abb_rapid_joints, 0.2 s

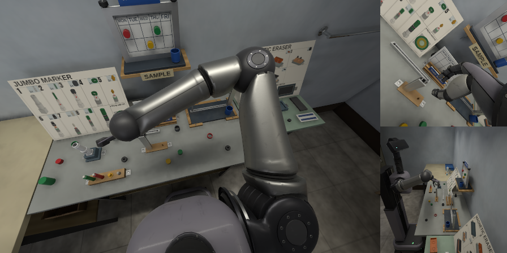R joints 115 12 79 119 -107 -83 109, 389 109 990, 0 0 -100, 100 2 0, 27, tips 12 19 105, 20 59 106, 6 60 106, -8 34 55. Torso joints 753. Base. Head -12 59. Camera 117 -15 1411, 51 -10 -86, -20 -98 0
MoveAbsJ [115.2,11.5,78.6,119.1,-107.2,-83.1,108.9], vmax, fine, tool0;
g_MoveTo 27.5;
Set_thumb [12.4,19.3,104.8];
Set_index [20.0,58.9,105.8];
Set_middle [5.6,59.7,105.5];
Set_ring [-8.0,33.9,55.2];
Set_torso [753.5];
Set_base [0.0,0.0,0.0];
Set_head [-11.8,58.9];

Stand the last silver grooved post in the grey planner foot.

MoveAbsJ [113.6,8.3,76.7,117.3,-109.3,-82.2,110.9], vmax, fine, tool0;
g_MoveTo 27.2;
Set_thumb [12.7,19.3,104.8];
Set_index [20.0,59.5,105.8];
Set_middle [5.6,59.8,105.5];
Set_ring [-8.0,33.9,54.4];
Set_base [0.0,-0.2,0.0];
